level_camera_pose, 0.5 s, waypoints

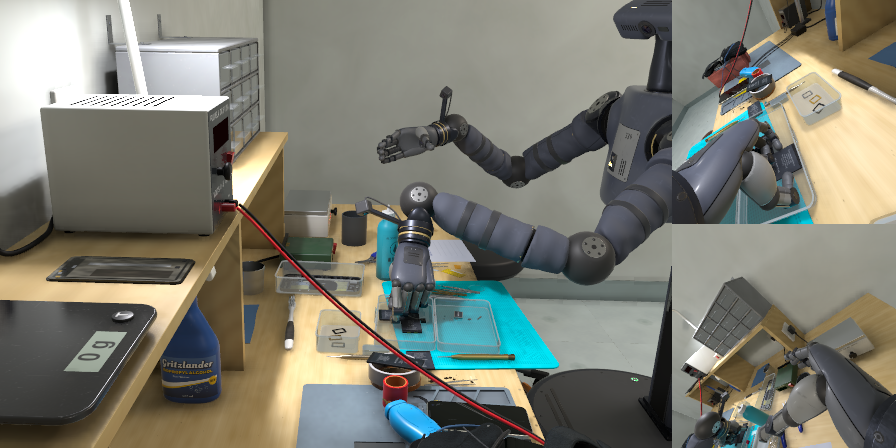R 172 310 1585, -20 15 -97, -98 6 21, 96, tips 15 -12 123, 21 106 124, 4 106 125, -13 107 122, -28 104 102. L 108 526 1098, -17 99 1, 3 0 100, 21, tips 17 -21 107, 17 -71 108, 6 -44 69, -9 -40 61, -21 -39 55. Camera 527, 0 30 95, 100 -1 0
R543577646480515403402506521096t500500500i500500500m500500500r500500500l500500500 L527632524483599501503500600021t500500500i500500500m500500500r500500500l500500500

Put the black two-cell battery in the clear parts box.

L530625523483599501503500600007t500496499i501505499m500500495r499500496l501499497
